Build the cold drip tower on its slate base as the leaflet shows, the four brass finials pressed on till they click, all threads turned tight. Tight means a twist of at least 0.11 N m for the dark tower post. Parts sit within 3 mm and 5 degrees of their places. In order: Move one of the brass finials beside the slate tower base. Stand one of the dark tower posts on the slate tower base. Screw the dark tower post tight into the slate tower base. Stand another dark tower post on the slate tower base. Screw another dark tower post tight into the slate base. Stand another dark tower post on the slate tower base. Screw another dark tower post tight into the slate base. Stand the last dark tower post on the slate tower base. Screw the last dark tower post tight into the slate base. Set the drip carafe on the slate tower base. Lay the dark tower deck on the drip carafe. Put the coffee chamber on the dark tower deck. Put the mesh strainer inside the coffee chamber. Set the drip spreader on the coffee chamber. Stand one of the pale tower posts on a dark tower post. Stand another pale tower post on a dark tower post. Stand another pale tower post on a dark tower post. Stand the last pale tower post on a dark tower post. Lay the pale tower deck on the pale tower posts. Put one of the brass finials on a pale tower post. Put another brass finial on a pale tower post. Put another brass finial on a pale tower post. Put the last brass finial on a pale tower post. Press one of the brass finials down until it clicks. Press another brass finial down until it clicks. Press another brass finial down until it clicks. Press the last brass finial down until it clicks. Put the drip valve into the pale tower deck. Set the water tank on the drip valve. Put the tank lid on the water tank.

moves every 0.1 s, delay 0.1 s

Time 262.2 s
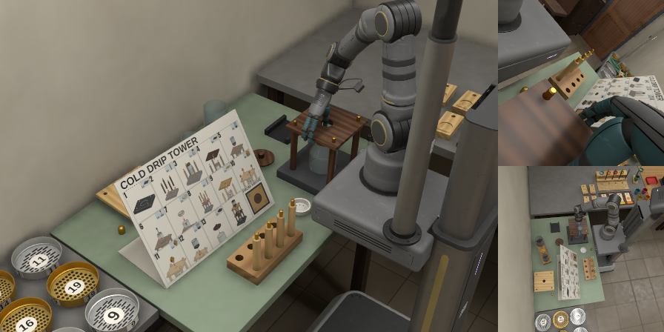C539 R546764609499600504438503422075t513495605i520583606m505583605e582664576

R488467513499501500500
R477465524499502500500
R467467534499504500500
R459470540499504500500
R455472542499504500500
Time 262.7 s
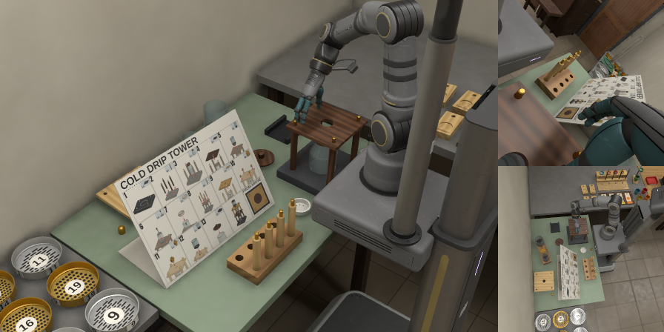C539 R539751616499600504436502423075t513495605i520583606m505584605e582664576

R451475539500504500500
R448478535500505500500
R445484529500505500500
R445489524500505500500
R453494516500504501500
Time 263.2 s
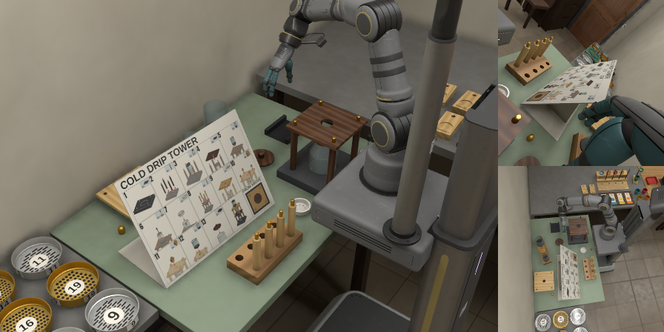C539 R517740632500600503431502428075t513495605i520583606m505584605e573670589

R462497510500503501500
R468500506500502501500
R466503505500502500500
R457508503500503500500
R447515501500504500500
